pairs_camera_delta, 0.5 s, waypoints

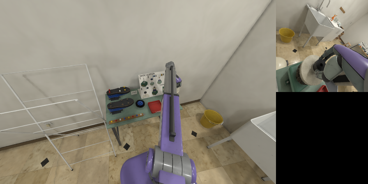R 401 -68 978, 0 71 70, 76 45 -46, 34, tips 16 22 122, 23 70 123, 6 71 123, -8 31 76, -18 32 68. Base. Camera 881, 0 -71 -70

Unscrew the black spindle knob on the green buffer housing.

position x=+0 y=-1 z=+0 rotation rx=+0.2 ry=-47.5 rz=-46.3 grip=-15 thumb thumb_x=+0 thumb_y=+20 thumb_z=-6 index index_x=-1 index_y=-9 index_z=-2 middle middle_x=+0 middle_y=-10 middle_z=-4 ring ring_x=+0 ring_y=-2 ring_z=-7 little little_x=+2 little_y=-2 little_z=-8
